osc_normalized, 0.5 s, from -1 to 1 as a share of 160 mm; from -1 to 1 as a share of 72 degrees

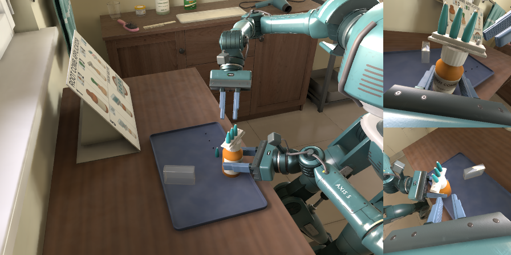R 429 -62 143, 19 65 -74, 96 -29 -1, 23. L 438 13 50, 84 -48 -25, -50 -87 0, 52. Base. Camera 608 638 637, -9 -80 -59, -99 14 -4

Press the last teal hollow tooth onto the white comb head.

[0.168, -0.039, -0.374, 0.038, -0.008, 0.252, 0.58, 0.000, 0.000, 0.000, 0.000, 0.000, 0.000, 0.14, 0.000, 0.000, 0.000]
